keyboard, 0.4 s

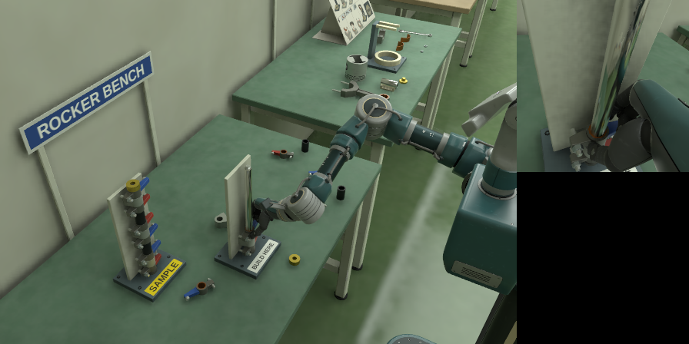R -25 985 971, -46 88 -9, -36 -9 93, 14, tips 15 26 124, 15 65 125, 7 45 63, -10 43 56, -22 42 51. Base. Camera 1825, 0 63 78, 100 0 0

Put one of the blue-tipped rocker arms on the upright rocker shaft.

> f8 q1 x14
